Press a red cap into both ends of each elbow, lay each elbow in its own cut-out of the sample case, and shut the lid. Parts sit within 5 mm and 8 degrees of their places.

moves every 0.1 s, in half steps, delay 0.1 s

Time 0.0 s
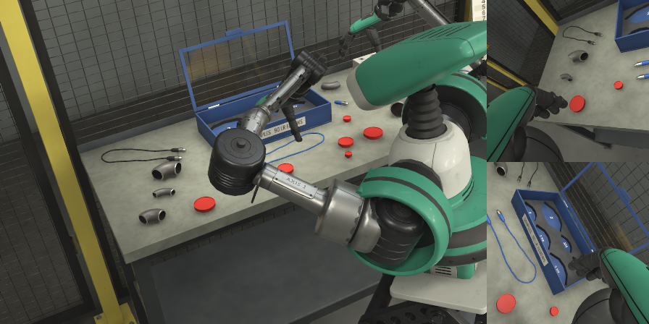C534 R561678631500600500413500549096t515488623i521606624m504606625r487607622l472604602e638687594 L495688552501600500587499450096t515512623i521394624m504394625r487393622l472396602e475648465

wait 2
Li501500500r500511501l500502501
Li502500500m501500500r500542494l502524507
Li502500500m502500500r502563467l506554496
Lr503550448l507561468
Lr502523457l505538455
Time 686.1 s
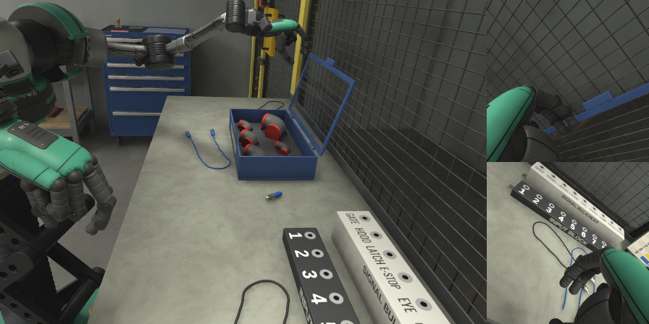C526 R451565338500600500600500500038t516520624i523574625m506573625r490540566l479539560e347527309 L541540507551582526427557463033t515477625i524429625m506429626r490460566l479461560e436548534

L523500501t500508500i500492500m501492500
L538502503m500493500
L550502505
L556502506
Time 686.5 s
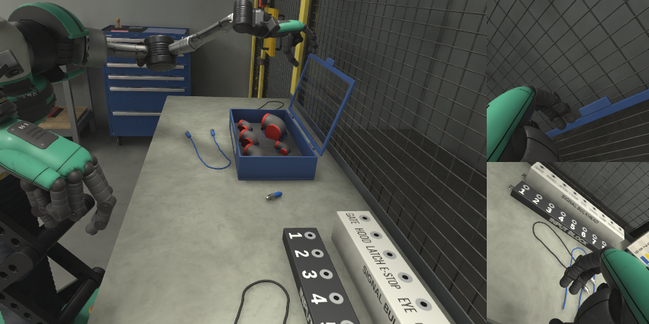C526 R451565338500600500600500500038t516520624i523574625m506573625r490540566l479539560e347527309 L547540508550582526427557463047t515484625i524422625m506422626r490460566l479461560e438548531

L558504507
L550510505
L540520503
L523530503
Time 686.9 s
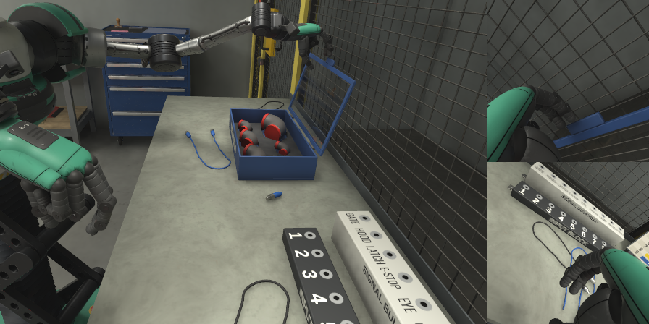C526 R451565338500600500600500500038t516520624i523574625m506573625r490540566l479539560e347527309 L559542509550583526426556463048t515485625i524422625m506421626r490460566l479461560e443546522

L502536501
L474530500497500501500m500503500e485514526
L453524498497500507500i499504500m500507500e478510538
L438514498495500511500i499508500m500512500
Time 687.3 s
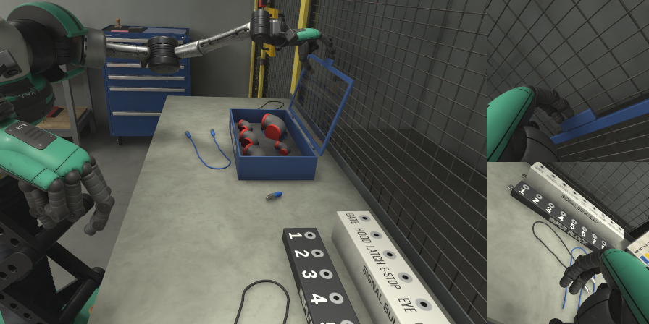C526 R450565337500600500600500500038t516520624i523574625m506573625r490540566l479539560e347527309 L557544508552581526428558463057t515485625i525414625m507412626r490460566l479461560e442548523

L427512498494498515500i498511500m500514499
L421518498493498517500i498513500m500516499
L421528498493500517500i498513499m499517498
L425542497493500517500i498511499m499515499
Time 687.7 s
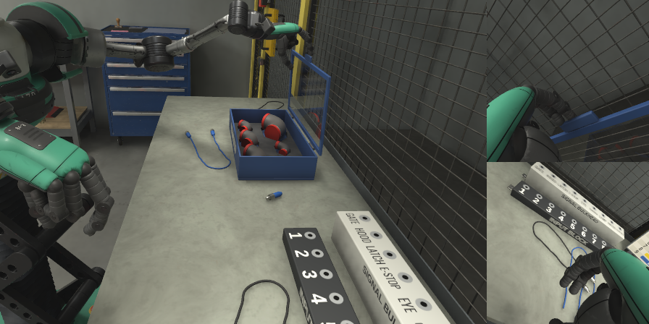C526 R450565337500600500600500500038t516520624i523574625m506573625r490540566l479539560e347527309 L538542507548584524425554461050t515485625i524421626m506419624r490460566l479461560e434549535

L430556497494500515500i499508499m500513500e462506540
L436566497495500513500i500502500m500508502
L434546497i501495500m500495501
L431550493t500498499i501494500m500491501
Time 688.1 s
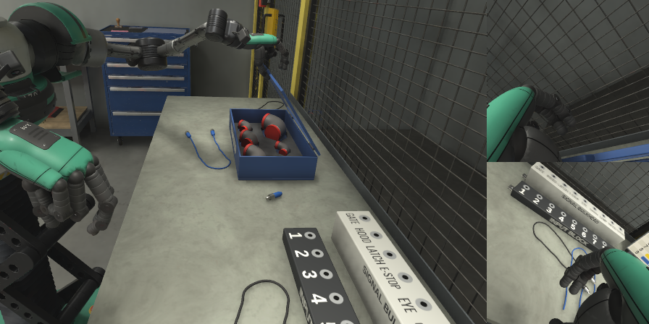C526 R451565338500600500600500500038t516520624i523574625m506573625r490540566l479539560e347527309 L523554506543588522422548460043t515486625i523427625m506430625r490460566l479461560e425551543

L436554493t500498499i501495500
L444562494t500498499
L452568495
L458572496m500499500
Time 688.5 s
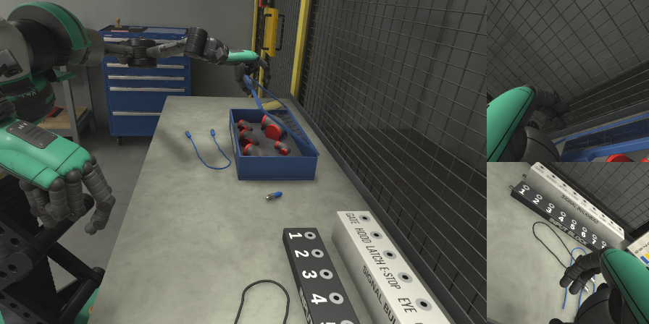C526 R451565338500600500600500500038t516520624i523574625m506573625r490540566l479539560e347527309 L511566505543588521422548460048t515485624i524422625m506422625r490460566l479461560e417552550

L462572497t501498500
L467568497
L473558497t501497501
L481546499
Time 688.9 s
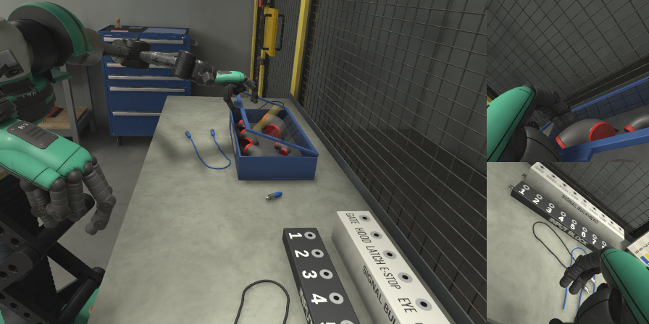C526 R451565338500600500600500500038t516520624i523574625m506573625r490540566l479539560e347527309 L504580504542588521422547460048t515485624i524422625m506422625r490460566l479461560e412553552

L486538498
L486532498t500498500e495498502
L487528499e497496503
L492528499
